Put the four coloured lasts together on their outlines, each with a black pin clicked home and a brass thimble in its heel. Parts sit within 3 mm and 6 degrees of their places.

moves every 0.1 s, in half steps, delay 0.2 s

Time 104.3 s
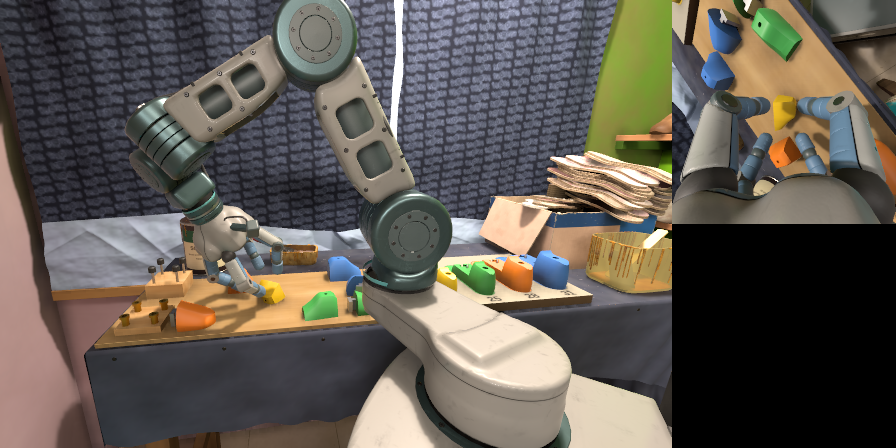C515 R462565389538585536410543491056t500462658i538500657m500538657r463500657e493473356

R507518511
R509520513
R509518511
R509518507
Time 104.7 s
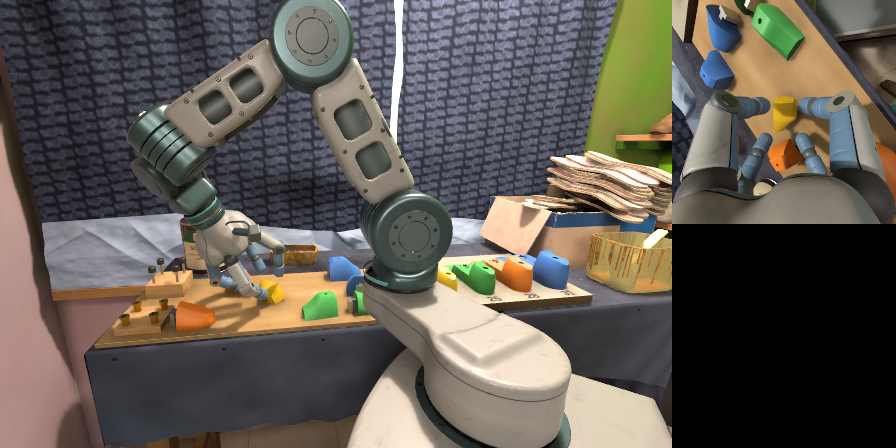C515 R463568391538585537411544491056t500462658i538500657m500538657r463500657e492474357

R507518507
R509516507
R507516507
hold
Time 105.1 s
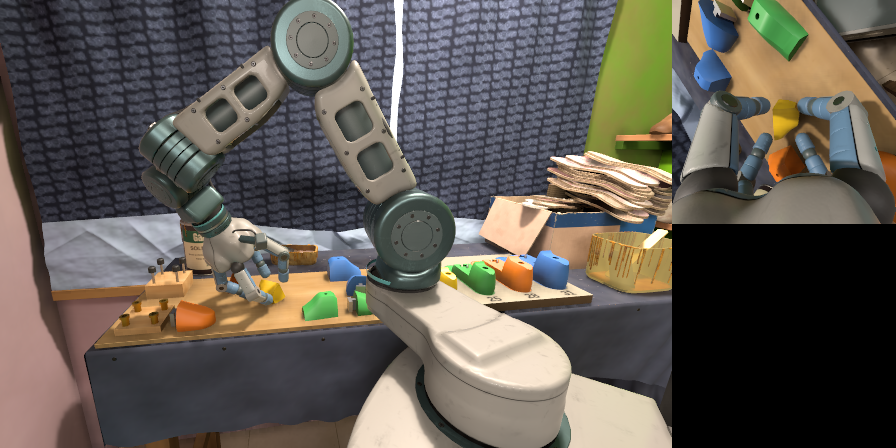C515 R465572392538585537411544491056t500462658i538500657m500538657r463500657e492474358

R502502502
hold
Rt500506500i495500500m500496501r504500500
hold
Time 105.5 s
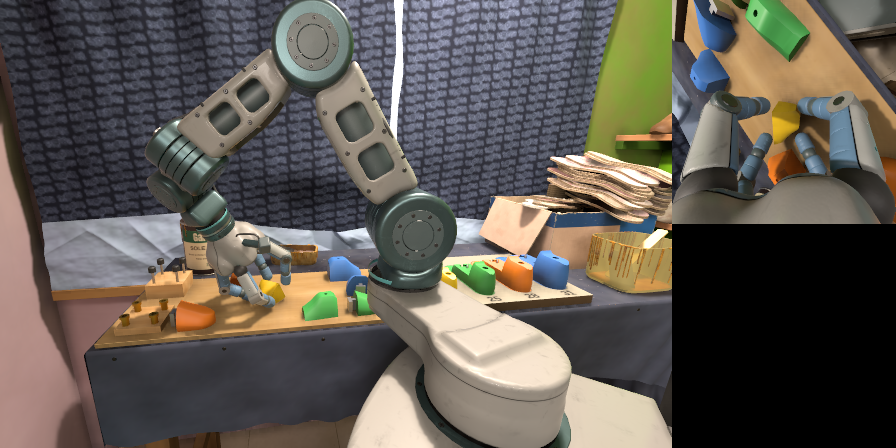C515 R466573393538585537411544491055t500462658i538500657m500537657r463500657e493475359

Rt500506500i495500500m500496500r504500500
Rt500506500i495500500m500494500r504500500
Rt500506500i495500500m500494500r504500500
Rt500500499i499500500r504500501
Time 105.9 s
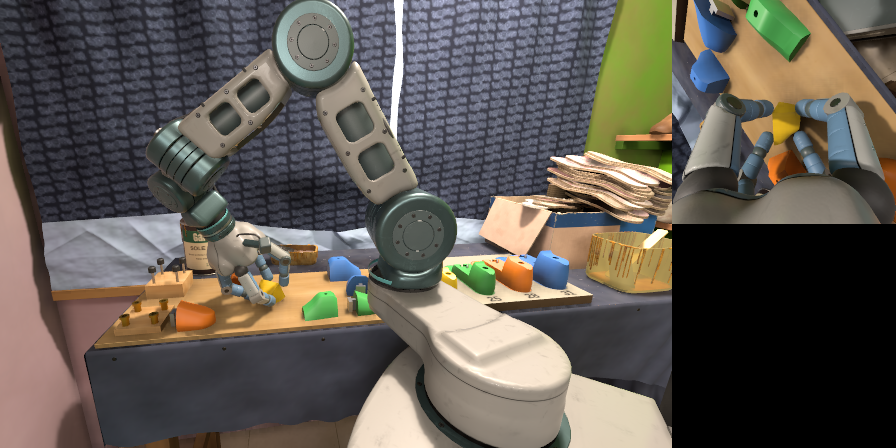C515 R466573393538585537411544491044t500469658i533500658m500532658r467500657e493475359

Rt500499499m500500499r501500500
Rt500507498i492500497m500492497r506500498
Rt500512496i484500494m500486494r513500494
Rt500515494i479500491m500480491r518500492
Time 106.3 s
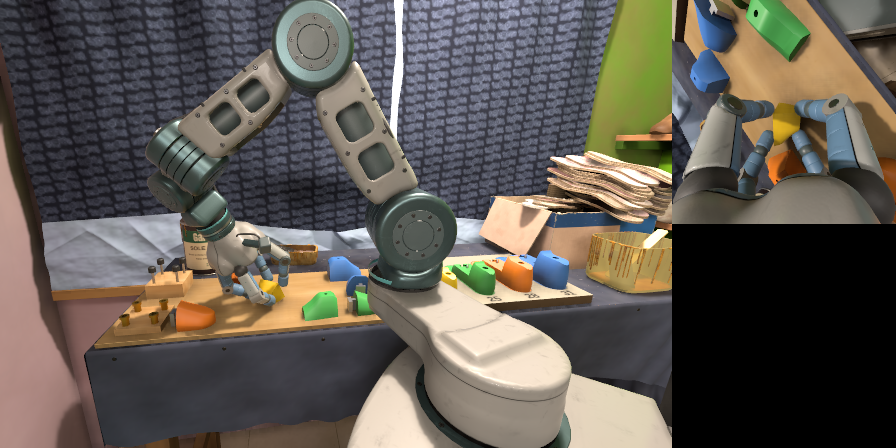C515 R466573393538585537411544491042t500470657i532500658m500530658r469500658e493475359

Rt500513495i480500492
Rr515500494
Rm500480492
hold
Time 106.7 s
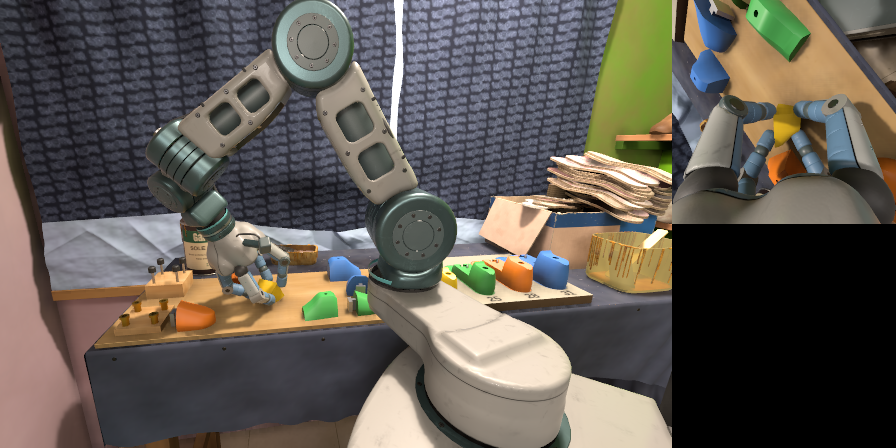C515 R466573393538585537411544491038t500473657i530500657m500529657r472500656e493475359

hold
R500494500
R500486500
R500484500
R502488502496500502500
R502490504489500509500
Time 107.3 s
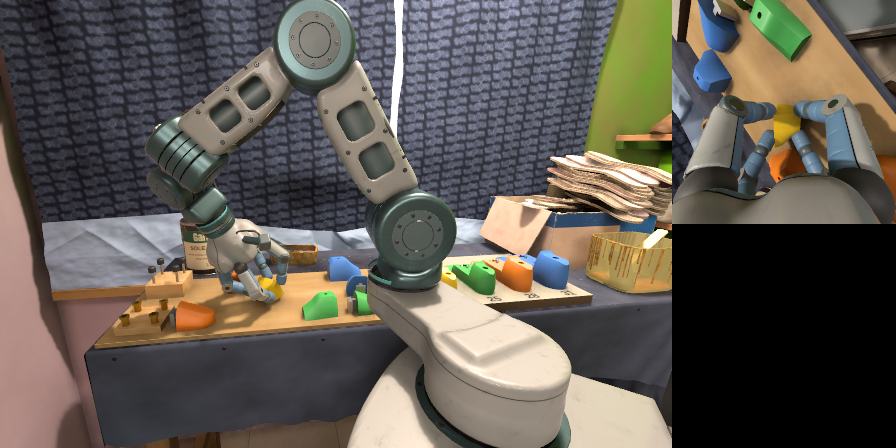C515 R466571393538585537411544491038t500473657i530500657m500529657r472500656e494474359

R507490505482502516500m501480492
R507492505476502521500m501480492
R507494507474502523500m501480491r514500494
R509496509472502523500m502480491
